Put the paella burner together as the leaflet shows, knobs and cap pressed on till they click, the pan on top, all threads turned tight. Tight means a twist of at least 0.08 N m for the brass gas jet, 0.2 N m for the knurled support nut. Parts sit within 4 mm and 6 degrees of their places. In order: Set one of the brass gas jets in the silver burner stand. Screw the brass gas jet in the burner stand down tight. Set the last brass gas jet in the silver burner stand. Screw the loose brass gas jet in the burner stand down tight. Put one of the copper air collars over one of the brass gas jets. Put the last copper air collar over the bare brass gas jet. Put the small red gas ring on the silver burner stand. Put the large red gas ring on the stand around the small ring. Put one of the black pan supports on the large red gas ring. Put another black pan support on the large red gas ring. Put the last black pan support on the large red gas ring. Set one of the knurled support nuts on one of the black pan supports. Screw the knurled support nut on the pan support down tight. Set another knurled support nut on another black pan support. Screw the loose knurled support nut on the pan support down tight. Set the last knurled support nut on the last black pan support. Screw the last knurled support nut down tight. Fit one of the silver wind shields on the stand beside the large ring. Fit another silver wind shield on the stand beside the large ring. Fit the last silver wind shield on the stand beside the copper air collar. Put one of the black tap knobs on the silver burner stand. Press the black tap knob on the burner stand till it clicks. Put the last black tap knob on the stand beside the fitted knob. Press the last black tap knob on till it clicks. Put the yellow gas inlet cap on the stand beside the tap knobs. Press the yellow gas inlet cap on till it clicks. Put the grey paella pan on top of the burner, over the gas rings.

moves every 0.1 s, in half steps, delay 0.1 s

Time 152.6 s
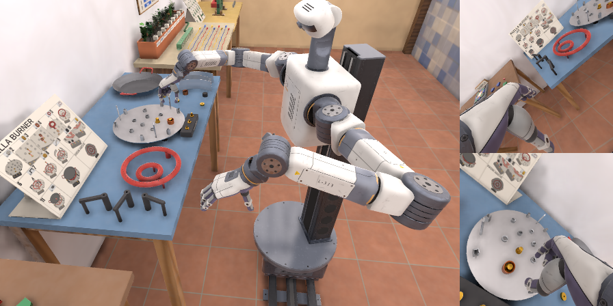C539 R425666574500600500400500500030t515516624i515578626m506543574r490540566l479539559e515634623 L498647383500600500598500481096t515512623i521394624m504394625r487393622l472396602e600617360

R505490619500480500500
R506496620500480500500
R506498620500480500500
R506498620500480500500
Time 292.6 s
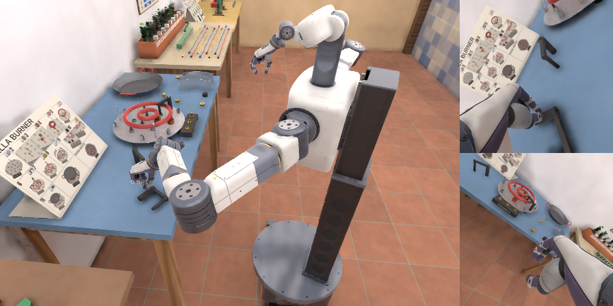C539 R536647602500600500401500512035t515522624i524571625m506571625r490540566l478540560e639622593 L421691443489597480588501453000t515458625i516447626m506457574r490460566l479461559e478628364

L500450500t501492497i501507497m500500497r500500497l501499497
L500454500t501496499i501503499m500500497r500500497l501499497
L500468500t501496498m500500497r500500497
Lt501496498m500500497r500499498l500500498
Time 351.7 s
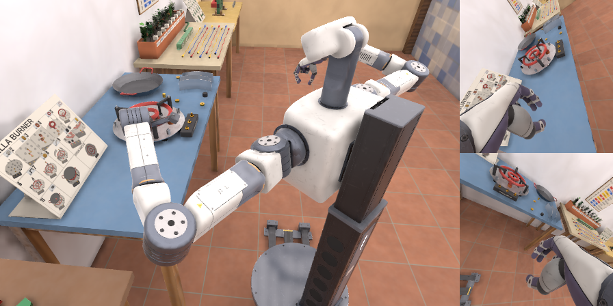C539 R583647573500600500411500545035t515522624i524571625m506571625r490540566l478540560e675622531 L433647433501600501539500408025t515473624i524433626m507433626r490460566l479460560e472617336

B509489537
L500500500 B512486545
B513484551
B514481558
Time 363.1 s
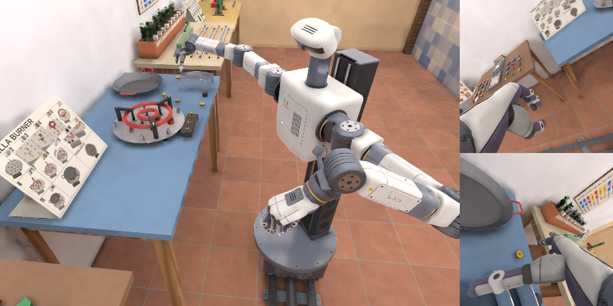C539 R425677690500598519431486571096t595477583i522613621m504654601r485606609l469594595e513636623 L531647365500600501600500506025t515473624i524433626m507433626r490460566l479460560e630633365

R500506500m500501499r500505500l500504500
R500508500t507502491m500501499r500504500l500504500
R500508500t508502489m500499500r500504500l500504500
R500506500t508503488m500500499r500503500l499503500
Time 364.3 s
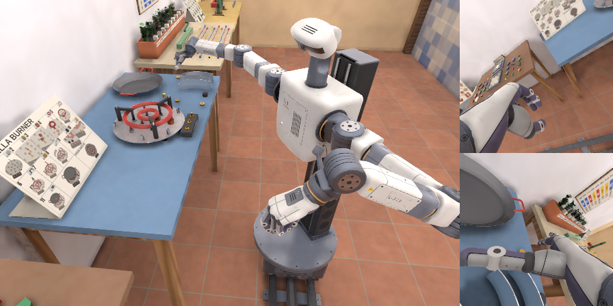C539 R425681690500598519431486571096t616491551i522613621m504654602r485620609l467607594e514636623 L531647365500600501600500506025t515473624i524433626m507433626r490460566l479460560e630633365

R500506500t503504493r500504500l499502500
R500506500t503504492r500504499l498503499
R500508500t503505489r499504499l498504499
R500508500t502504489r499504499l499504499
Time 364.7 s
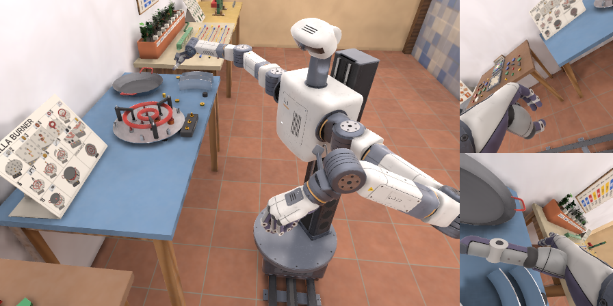C539 R425682690500598519431486571096t620498542i522613621m504654602r484625609l465611593e514636623 L531647365500600501600500506025t515473624i524433626m507433626r490460566l479460560e630633365

R500508500t502503490r499504499l499503499
R500506500t501502494r500504499l499504498
R500506500r500504499l499504497
R500506500r500504498l499504497
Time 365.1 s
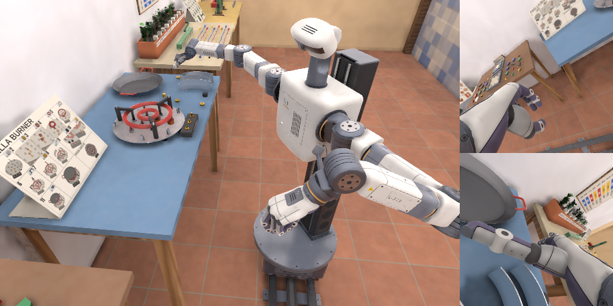C539 R425684690500598519431486571096t622503533i522613621m504654602r484630607l464616591e514636622 L531647365500600501600500506025t515473624i524433626m507433626r490460566l479460560e630633365

R500508500r500504498l499504497
R500508500r500504498
R500506500r500503498l499502498
R500506500r500503498l499502498
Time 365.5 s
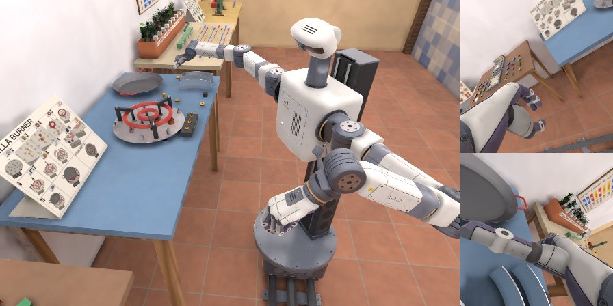C539 R425685690500598519431486571096t622502532i522613621m504654602r483635604l463620587e513636622 L531647365500600501600500506025t515473624i524433626m507433626r490460566l479460560e630633365

R500506500r500503498l499502498
R500508500
R500508500r500503498l499502499
R500506500
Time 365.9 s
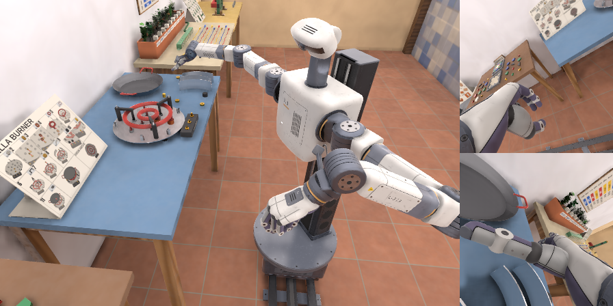C539 R425687690500598519431486571096t622502532i522613621m504654602r483639602l462623585e513636622 L531647365500600501600500506025t515473624i524433626m507433626r490460566l479460560e630633365

R500506500r499503498
R500506500l500501499
R500506500r499502498l499502498
Rr500503498
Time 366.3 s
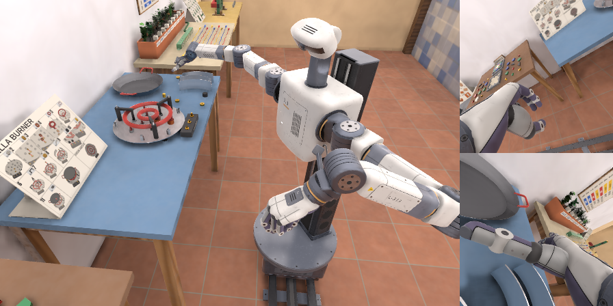C539 R425688690500598519431486571096t622502532i522613621m504654602r482642600l461624584e513637622 L531647365500600501600500506025t515473624i524433626m507433626r490460566l479460560e630633365

Rr500503498
Rr500502498l500502498
hold
R500502500
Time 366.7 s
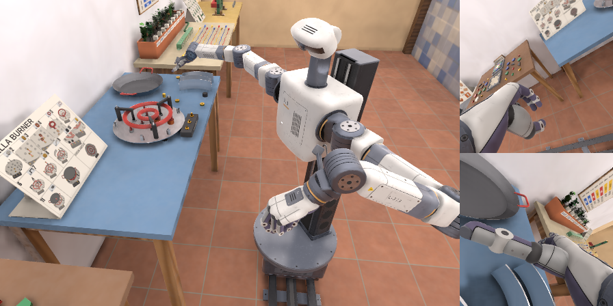C539 R425688690500598519431486571096t622502532i522613621m504654602r482645598l461625582e513637622 L531647365500600501600500506025t515473624i524433626m507433626r490460566l479460560e630633365

R497510498495504504500l500499501
R495520496491508506500l500498502
R494528495488510509500l501498502
R494534495488510509500
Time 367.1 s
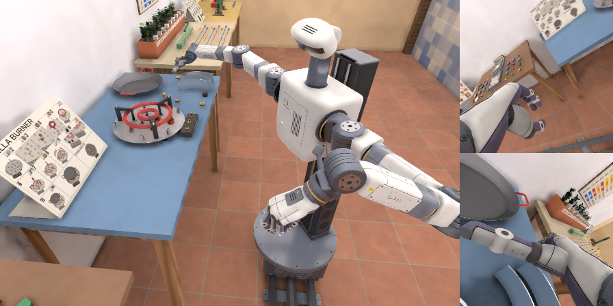C539 R424691689497599514435487575096t622502532i522613621m504654602r482645597l461624584e512637622 L531647364500600501600500506025t515473624i524433626m507433626r490460566l479460560e630633365

R495534496491508508500
R497530498
R498518499
R500508500
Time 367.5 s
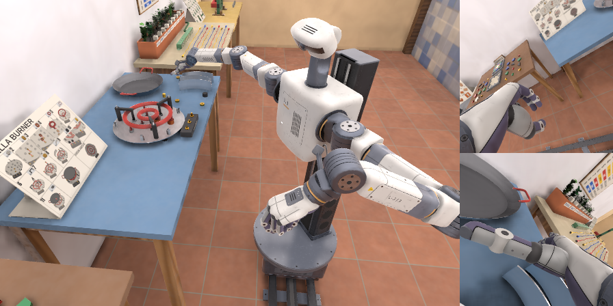C539 R423697689494599510438488577096t622502532i522613621m504654602r482645597l462623584e510638621 L531647365500600501600500506025t515473624i524433626m507433626r490460566l479460560e630633365

hold
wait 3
R500502500
R500504500
R500506500
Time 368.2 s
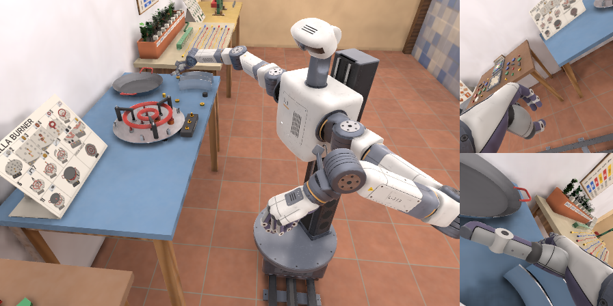C539 R423698689494599511438488577096t622502532i522613621m504654602r482645597l462623584e510638621 L531647364500600501600500506025t515473624i524433626m507433626r490460566l479460560e630633365

R500506500
R500506500
R500506500500502500500
R500506500
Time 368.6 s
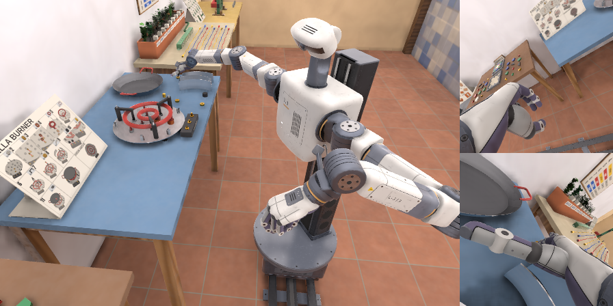C539 R423699689494599511438488577096t622502532i522613621m504654602r482645597l462623584e509638621 L531647365500600501600500506025t515473624i524433626m507433626r490460566l479460560e630633365

hold
Ri501499500
Ri501499501
Ri501496502
Ri500495502
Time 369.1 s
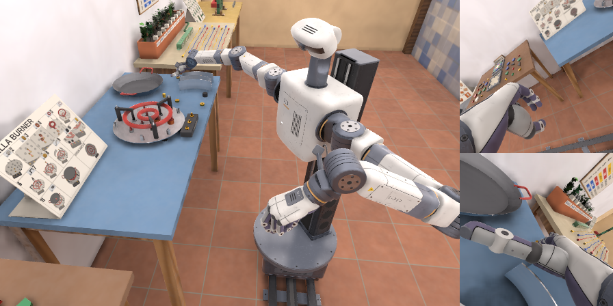C539 R423699689494599511439488578096t622502532i522613621m504654602r482645597l462623584e509638620 L531647364500600501600500506025t515473624i524433626m507433626r490460566l479460560e630633365

Ri500495502
R498506499i499496502
R500508497i499495502
R500508490499496494500i499495502
R498506483498490489500i499496502
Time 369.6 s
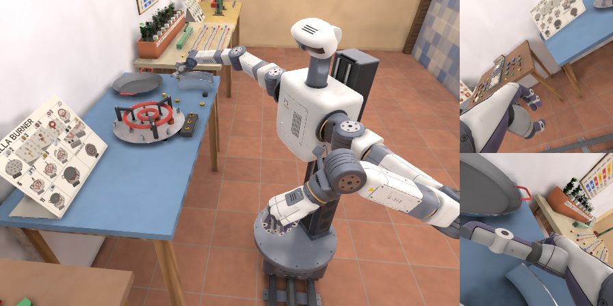C539 R423700688494599511438488577096t622502532i521613621m504654602r482645597l462623584e510638621 L531647364500600501600500506025t515473624i524433626m507433626r490460566l479460560e630633365

R496504479498488486500i500495502
R494504475499488484500i503495503
R495500474499488484500i506494503
R495498474499488484500
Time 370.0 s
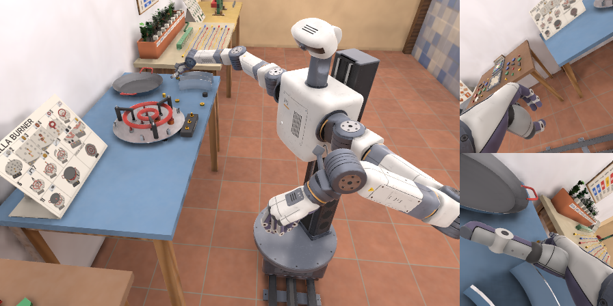C539 R423699685501599512432492573096t622502532i519614621m504654602r482645597l462623584e509638620 L531647364500600501600500506025t515473624i524433626m507433626r490460566l479460560e630633365

R495500476499488484500
R494498478501488483500
R496494479501490486500
R497492478502490487500
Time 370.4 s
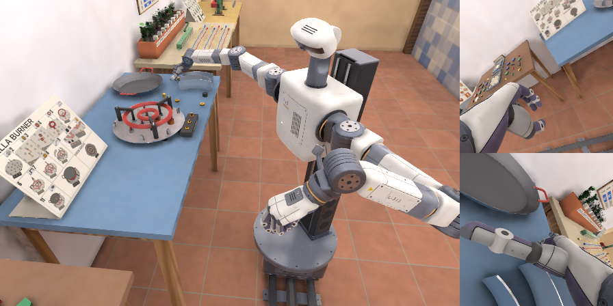C539 R422698680510599513426499567096t622502532i525608624m504654602r482645597l462623584e507638619 L531647365500600501600500506025t515473624i524433626m507433626r490460566l479460560e630633365

R497494478502490487500
R497496475501488488500
R496498469502492491500
R499498464502496494500
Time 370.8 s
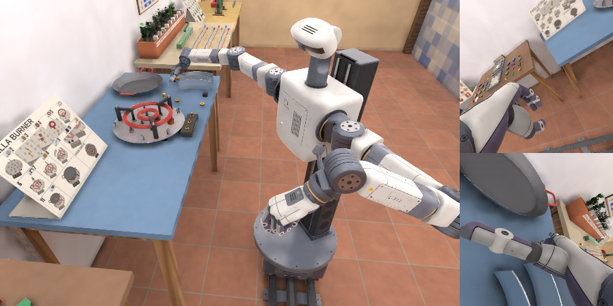C539 R421697675517597515421505562096t622502532i525608624m504654602r482645597l462623584e507638619 L531647365500600501600500506025t515473624i524433626m507433626r490460566l479460560e630633365

R497498460501498498500
R497500460
R496500459
R499500459
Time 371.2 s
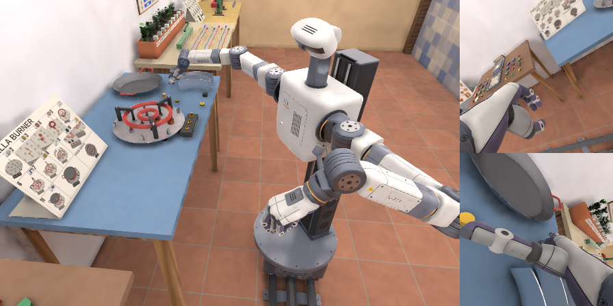C539 R421697668518597516421505561096t622502532i525608624m504654602r482645597l462623584e510637621 L531647364500600501600500506025t515473624i524433626m507433626r490460566l479460560e630633365

R497500458
R497500460
R497500460
R499502459
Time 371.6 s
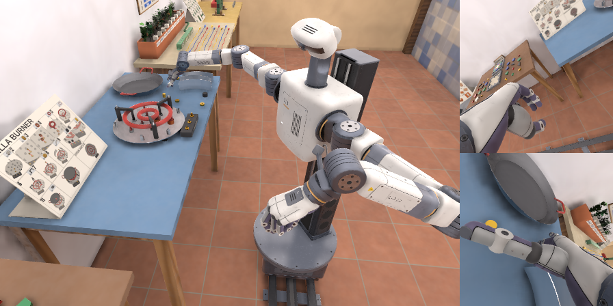C539 R420697659518597516421505561096t622502532i525608624m504654602r482645597l462623584e512637622 L531647364500600501600500506025t515473624i524433626m507433626r490460566l479460560e630633365

R499502462
R499500464
R500500480
R499500492
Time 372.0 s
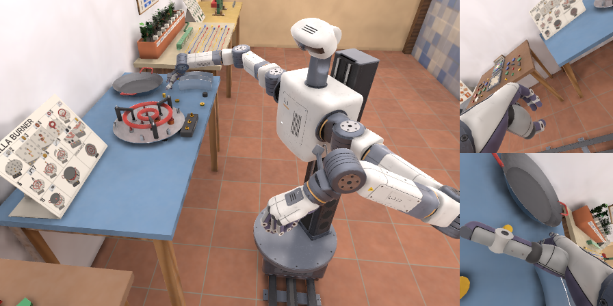C539 R420697652518597516421505561096t622502532i525608624m504654602r482645597l462623584e513637622 L531647364500600501600500506025t515473624i524433626m507433626r490460566l479460560e630633365

hold
hold
R500480503
R500464507500502500500
R500464530501508506500
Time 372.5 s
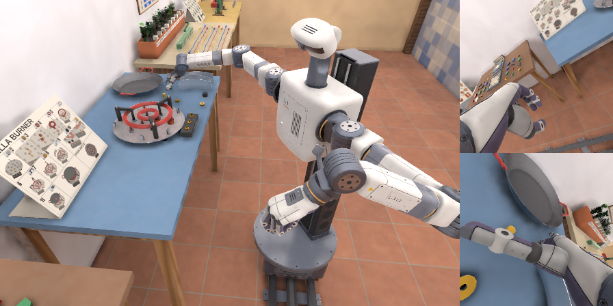C539 R420695652518597516421505561096t622502532i525608624m504654602r482645597l462623584e513636622 L531647365500600501600500506025t515473624i524433626m507433626r490460566l479460560e630633365

R499480554502514511500
R497494573502520514500
R497506580501522516500
R495510582503520515500
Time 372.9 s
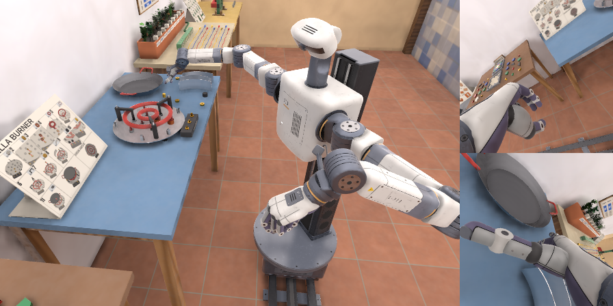C539 R419691663513598515428499569096t622502532i525608624m504654602r482645597l462623584e512637622 L531647365500600501600500506025t515473624i524433626m507433626r490460566l479460560e630633365

R497508580505520516500
R496508578505520516500
R497508576505520516500
R497506563506516512500
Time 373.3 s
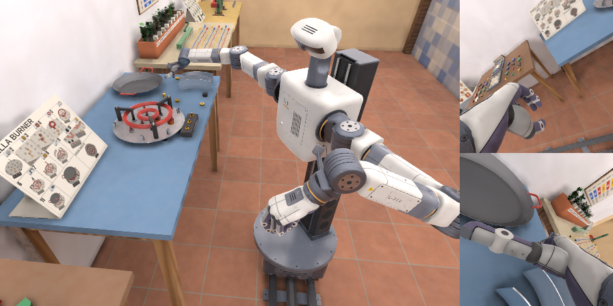C539 R419693681503599516441489580096t622502532i525608624m504654602r482645597l462623584e507638619 L531647364500600501600500506025t515473624i524433626m507433626r490460566l479460560e630633365

R496504545504512508500
R497502523
R501502508502502501500
R502500501
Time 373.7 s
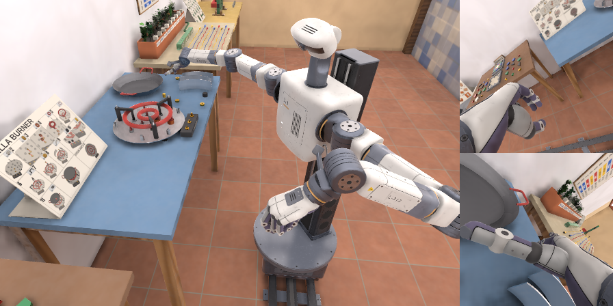C539 R418694688501598518445486582096t622502532i525608624m504654602r482645597l462623584e502640616 L531647364500600501600500506025t515473624i524433626m507433626r490460566l479460560e630633365

R500500500502500501500
hold
hold
hold
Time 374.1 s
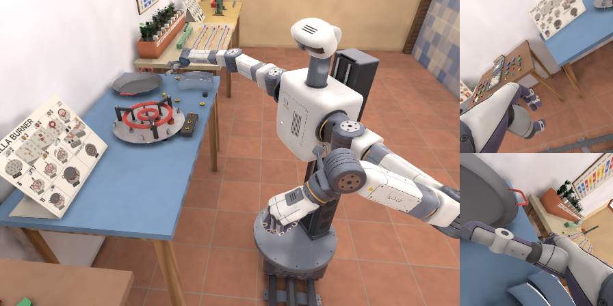C539 R418694688500598519445484582096t622502532i525608624m504654602r482645597l462623584e503640617 L531647364500600501600500506025t515473624i524433626m507433626r490460566l479460560e630633365

Ri498507497m500492508
Ri498506497m500490510
Ri498506497m500490509
Ri499507496m500489508
Rm500489508
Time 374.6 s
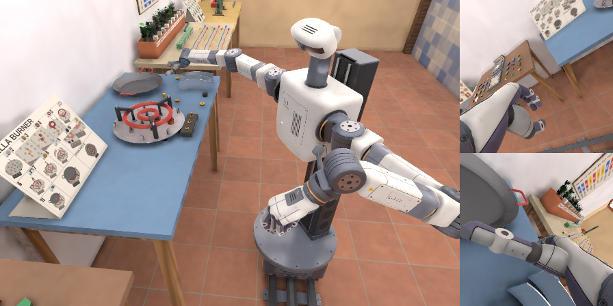C539 R418694688500598519445484582096t622502532i523614620m504643612r482645597l462623584e503640617 L531647365500600501600500506025t515473624i524433626m507433626r490460566l479460560e630633365

Rm500489507
Ri500502499m500488507
Rm500491505
Rm500492503
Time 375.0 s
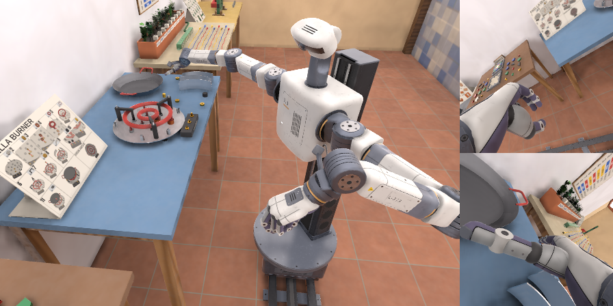C539 R418694688500598519445484582096t622502532i523620617m504627623r482645597l462623584e503640617 L531647365500600501600500506025t515473624i524433626m507433626r490460566l479460560e630633365

hold
Rm500496501
Rm500496501
Rm500496501
R500504500501500498500m500496500
R502510501502500494500m500496500
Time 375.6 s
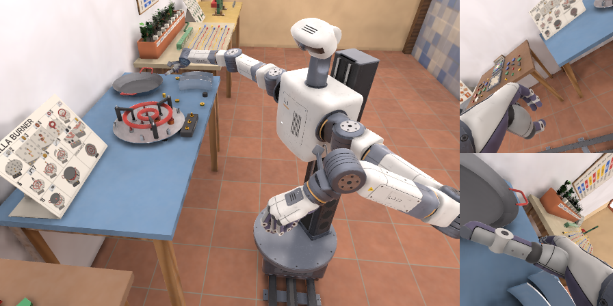C539 R418694688500598519445484582096t622502532i523620617m504618625r482645597l462623584e503640617 L531647365500600501600500506025t515473624i524433626m507433626r490460566l479460560e630633365

R502516501503498492500m500496500
R500520500503498492500m500496500
R500520500504500495500m500496500
R500518500502500497500
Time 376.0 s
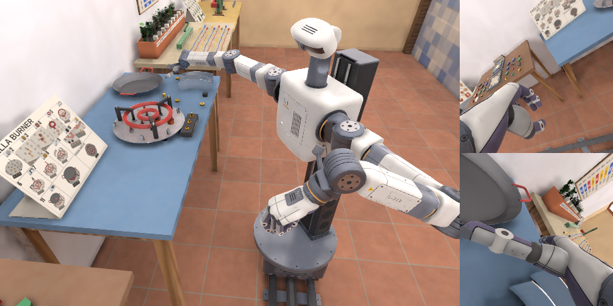C539 R419698688505598521444485582096t622502532i523620617m504612625r482645597l462623584e500641615 L531647364500600501600500506025t515473624i524433626m507433626r490460566l479460560e630633365

R502518501
R500518500
R500516500
hold
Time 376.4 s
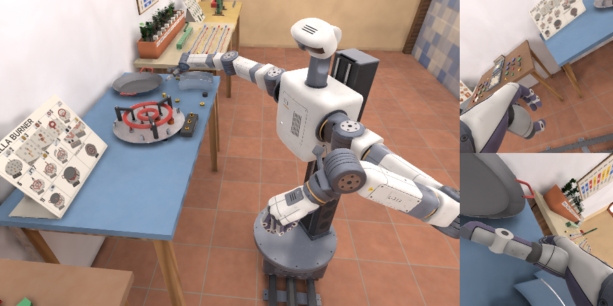C539 R419701688505598521444485581096t622502532i523620617m504611625r482645597l462623584e499643614 L531647365500600501600500506025t515473624i524433626m507433626r490460566l479460560e630633365

hold
hold
R500498493500502497500
R502498484499502494500
R501498478498502493500
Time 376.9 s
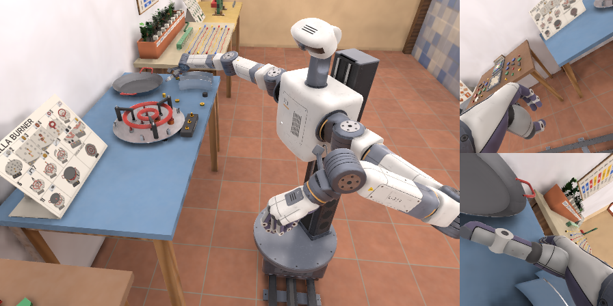C539 R419701687507598521444486582096t622502532i523620617m504611625r482645597l462623584e499642614 L531647365500600501600500506025t515473624i524433626m507433626r490460566l479460560e630633365

R501496478498502493500
R497496480498502493500
R496498482498502493500
R496498482498502493500
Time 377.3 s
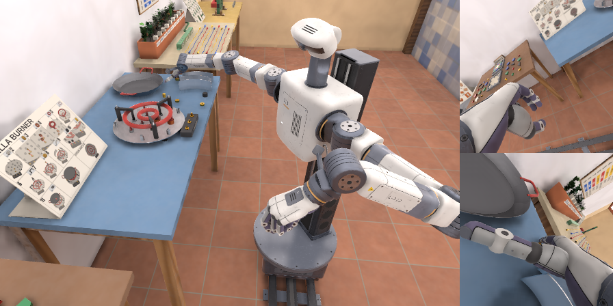C539 R419701682512597519445491583096t622502532i523620617m504611625r482645597l462623584e499642614 L531647365500600501600500506025t515473624i524433626m507433626r490460566l479460560e630633365

R499498482499502492500
R499496482497500490500
R497496480497500490500
R497496480496502492500
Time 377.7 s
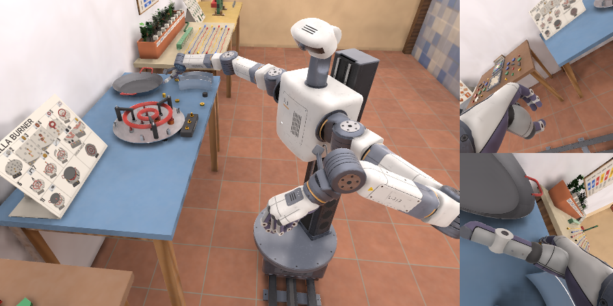C539 R419700679518597517445495583096t622502532i523620617m504611625r482645597l462623584e497642612 L531647365500600501600500506025t515473624i524433626m507433626r490460566l479460560e630633365

R496498479498502493500
R497498480499502492500
R497498480497502490500
R496498482496502492500
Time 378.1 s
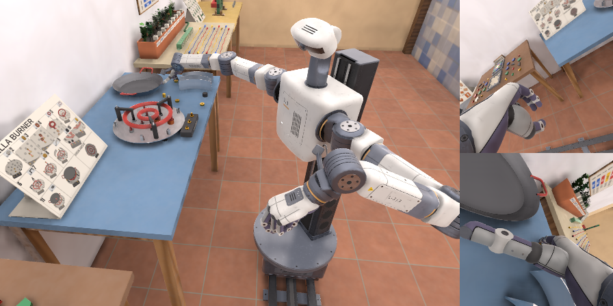C539 R418700674524596515446500584096t622502532i523620617m504611625r482645597l462623584e494642610 L531647365500600501600500506025t515473624i524433626m507433626r490460566l479460560e630633365

R496498479496500492500
R495498474498502493500
R494498468498504496500
R493498462497506498500m500500501
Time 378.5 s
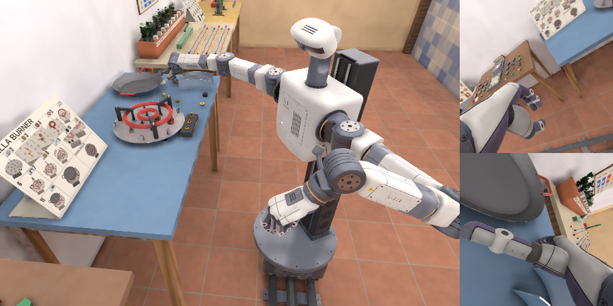C539 R417699669528595513448504585096t622502532i523620617m504612624r482645597l462623584e492641608 L531647365500600501600500506025t515473624i524433626m507433626r490460566l479460560e630633365

R495498464497506498500e497490500
R493498462497506498500
R493498462497506498500m500498500
R493498462497506498500
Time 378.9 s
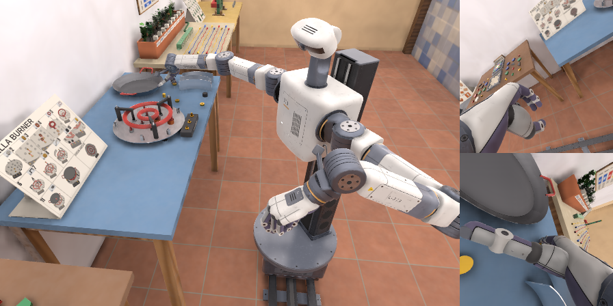C539 R416699662530595510451506587096t622502532i523620617m504612625r482645597l462623584e492640608 L531647364500600501600500506025t515473624i524433626m507433626r490460566l479460560e630633365

R492498461497506498500
R492498461497506498500
R492498461497506498500
R494498465496506499500m500501500
